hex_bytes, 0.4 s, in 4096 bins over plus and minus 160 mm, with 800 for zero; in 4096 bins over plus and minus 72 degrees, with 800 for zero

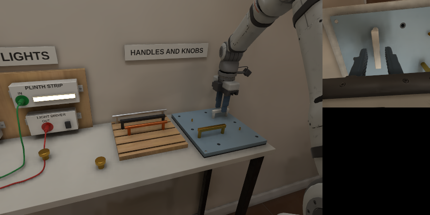R 258 346 738, 0 100 1, 32 1 -95, 32. Camera 412, 1 43 90, 100 -3 0

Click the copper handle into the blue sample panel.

4AA8486438177FE800B5D
